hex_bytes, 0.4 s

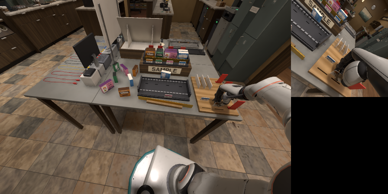R 478 515 370, 14 99 -1, 13 -1 99, 0, tips 21 56 176, 34 75 178, 9 77 178, -14 58 80, -31 59 73. Base. Camera 582, 0 77 63, 100 0 0

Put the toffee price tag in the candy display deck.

C7F8986FF8097C680AFFF8008008008008008008008008007FA8267F37FA80C7F9800800800
